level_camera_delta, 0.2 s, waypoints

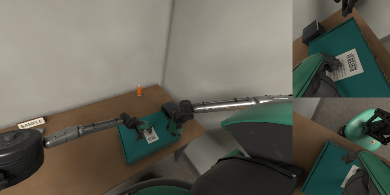R 149 495 341, -21 63 75, 16 77 -61, 96, tips 15 -12 123, 24 106 124, 6 106 126, -10 40 66, -21 39 59. L -15 603 312, -6 99 -12, -81 -12 -58, 83, tips 15 2 125, 21 -96 126, 4 -95 125, -12 -96 121, -28 -97 106. Base. Head -26 41. Camera 688, 0 66 75, 100 0 0

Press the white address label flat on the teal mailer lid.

R500500501501500500500t500500500i500500500m500500500r500500500l500500500 L492504513500500501502t500500500i500500500m498496501r500500500l500500500 B500500500
